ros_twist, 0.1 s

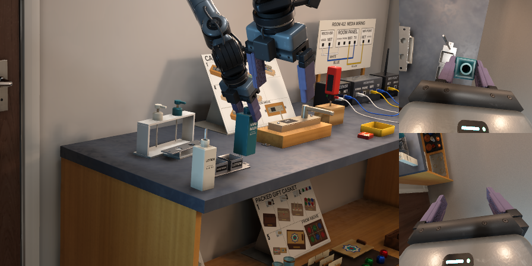R 477 -202 378, 14 41 -90, 88 -47 -8, 94. L 333 421 183, 25 50 -83, 89 -45 0, 45. Camera 582 -1376 580, -20 95 -25, 97 22 6

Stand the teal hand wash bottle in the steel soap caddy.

right_twist: {linear: {x: 0.000, y: 0.000, z: 0.000}, angular: {x: 0.00, y: 0.00, z: 0.00}}
right_gripper: {position: 0.094}
left_twist: {linear: {x: -0.156, y: -0.052, z: -0.028}, angular: {x: 0.01, y: 0.02, z: -0.16}}
left_gripper: {position: 0.035}
